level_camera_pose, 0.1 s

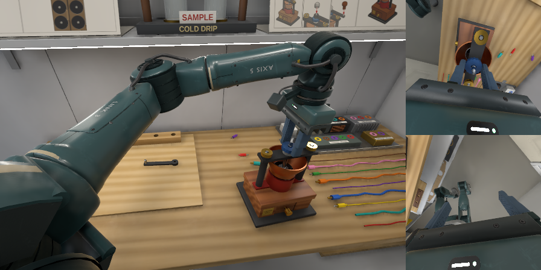R 394 175 -43, 0 100 0, 82 0 -57, 110. L 210 286 361, 0 100 3, -20 -3 98, 36. Base. Head 35 35. Camera 1256, 0 58 82, 100 0 0
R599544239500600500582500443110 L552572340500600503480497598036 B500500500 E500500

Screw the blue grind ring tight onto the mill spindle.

R598544239 L552572340499600502441497581046
